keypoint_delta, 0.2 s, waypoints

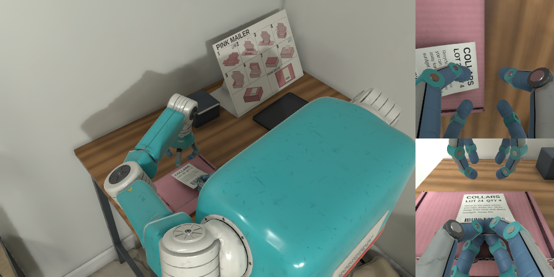R -24 946 779, -63 30 72, 67 68 30, 0, tips 0 -6 123, 6 0 123, 0 6 123, -6 0 122. L -94 917 865, -9 99 10, -99 -10 7, 45, tips 0 29 123, 29 0 123, 0 -29 123, -30 0 123. Base. Camera 1841, 0 70 72, 100 1 0

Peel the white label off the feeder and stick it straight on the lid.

R500500501500502500500502500t500514491i477500484m500473480r522500483 L500500499495499501504500501t500500500i500500500m500500500r500500500 B500500500
